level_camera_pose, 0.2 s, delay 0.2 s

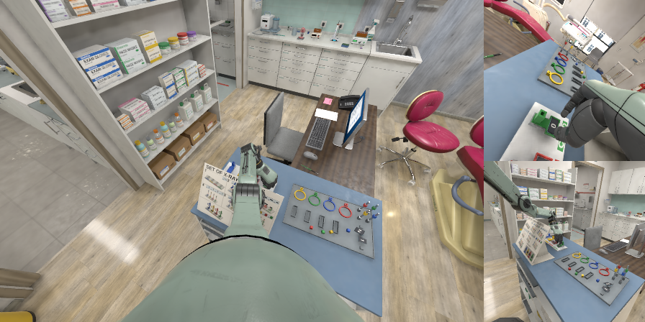R 153 873 551, 2 100 2, 83 -1 -56, 12, tips 19 34 149, 21 78 150, 8 52 90, -13 48 80. Base. Camera 943, 0 77 64, 100 0 0
R538718388502600502583499444012t500500500i500500500m500500500r500500500 B500500500

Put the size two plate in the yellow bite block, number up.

R539717388502600502582499443012
